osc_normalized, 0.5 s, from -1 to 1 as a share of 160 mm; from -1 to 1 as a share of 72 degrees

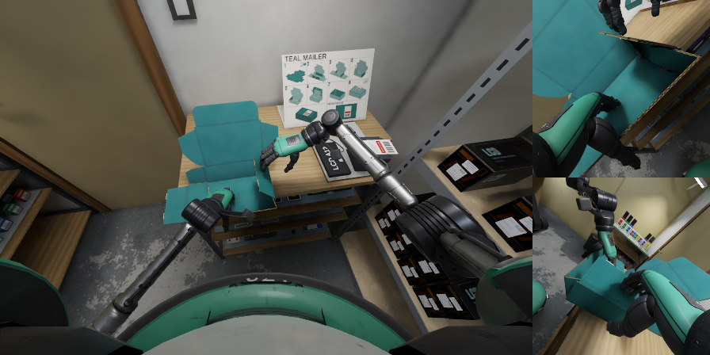R 470 -35 925, -5 30 -95, -17 94 31, 66, tips 15 7 125, 20 91 125, 4 86 125, -12 87 121, -28 89 109. L 354 125 838, -1 2 -100, -100 4 1, 96, tips 15 12 123, 21 -105 124, 4 -106 125, -13 -107 122, -28 -104 102. Base. Head 0 53. Camera 84 -1 1409, 59 0 -81, 0 -100 0

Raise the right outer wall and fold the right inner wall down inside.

[0.068, -0.266, 0.009, 0.030, 0.002, 0.000, -0.73, -0.001, -0.050, -0.001, 0.002, 0.048, 0.003, 0.000, 0.041, 0.000, 0.000, 0.050, 0.000, 0.001, 0.030, -0.013, 0.000, 0.000, 0.000, 0.000, 0.000, 0.000, -1.00, 0.000, 0.000, 0.000, 0.000, 0.000, 0.000, 0.000, 0.000, 0.000, 0.000, 0.000, 0.000, 0.000, 0.000, 0.000, 0.000, 0.000, 0.000, 0.000, 0.000]
